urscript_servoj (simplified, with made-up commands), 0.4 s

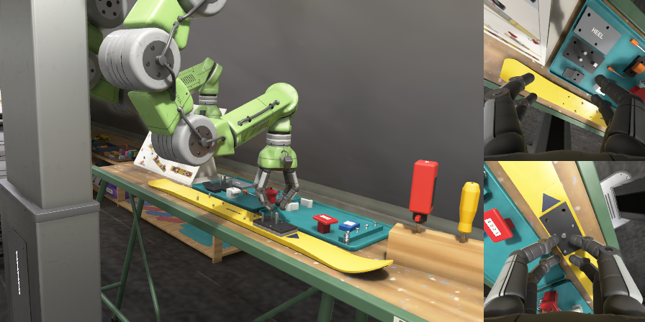R joints -7 -37 60 85 127 139 -18, 378 -160 933, -1 0 -100, -89 46 0, 14, tips 18 -15 146, 18 15 146, -18 15 146, -18 -15 146. L joints 8 -24 79 54 125 141 -123, 469 251 996, 0 0 -100, 49 -87 0, 94, tips 18 55 147, 18 -55 147, -18 -55 147, -18 55 147. Torso joints 813. Base. Camera -366 -865 1249, 65 73 -20, 75 -66 4
right: servoj([-0.1271, -0.6446, 1.0518, 1.4789, 2.2115, 2.4253, -0.3194])
right: rq_move(226)
right: set_thumb([0.018, -0.015, 0.146])
right: set_index([0.018, 0.015, 0.146])
right: set_middle([-0.018, 0.015, 0.146])
right: set_ring([-0.018, -0.015, 0.146])
left: servoj([0.1362, -0.4139, 1.3836, 0.9433, 2.1813, 2.4660, -2.1491])
left: rq_move(65)
left: set_thumb([0.018, 0.055, 0.147])
left: set_index([0.018, -0.055, 0.147])
left: set_middle([-0.018, -0.055, 0.147])
left: set_ring([-0.018, 0.055, 0.147])
set_torso([0.813])
set_base([0.000, 0.000, 0.0000])

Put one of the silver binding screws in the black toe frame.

right: servoj([-0.1281, -0.6521, 1.0804, 1.4718, 2.1881, 2.4562, -0.3413])
right: rq_move(221)
right: set_thumb([0.018, -0.017, 0.146])
right: set_index([0.018, 0.016, 0.146])
right: set_middle([-0.018, 0.017, 0.146])
right: set_ring([-0.018, -0.016, 0.146])
left: servoj([0.1363, -0.4147, 1.3847, 0.9431, 2.1811, 2.4664, -2.1495])
left: rq_move(64)
left: set_thumb([0.018, 0.055, 0.146])
set_base([0.000, 0.000, -0.0001])
